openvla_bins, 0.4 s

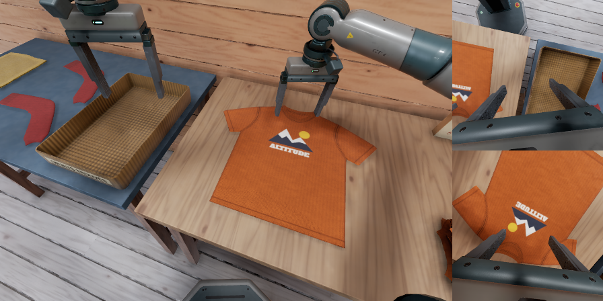R 224 -123 659, 0 63 78, -100 -1 0, 114. L -213 -136 481, 0 63 78, -100 0 0, 114. Base. Camera 1360, 0 -63 -78

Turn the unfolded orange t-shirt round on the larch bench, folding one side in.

124 118 146 129 136 138 201 163 163 136 128 136 139 201 128 128 128
